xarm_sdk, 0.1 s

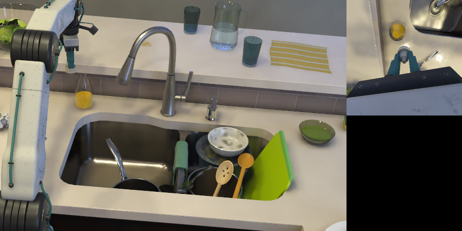R 916 -20 195, 0 1 -100, -94 -33 0, 22. Camera -731 -399 1098, 83 0 -55, 4 -100 7
arm.set_servo_cartesian([915.7, -20.3, 195.4, 180.0, 0.5, -70.4])
arm.set_gripper_position(171)

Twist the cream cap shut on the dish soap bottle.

arm.set_servo_cartesian([933.5, -41.9, 191.7, 180.1, 0.2, -66.0])
arm.set_gripper_position(0)
